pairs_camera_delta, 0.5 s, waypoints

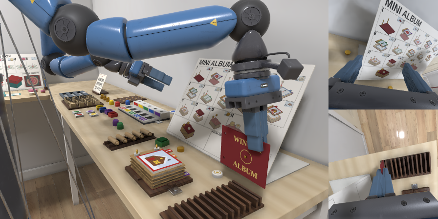R 175 63 452, 12 99 11, -87 16 -47, 2. L -2 -88 824, 90 40 18, 25 -12 -96, 94. Base. Camera 317, -2 -97 -26

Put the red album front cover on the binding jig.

R: position x=-57 y=-46 z=+136 rotation rx=+28.0 ry=+12.2 rz=+13.6 grip=-2 | L: position x=+0 y=+0 z=+0 | base forward=+0 left=+0 turn_left=+0.0
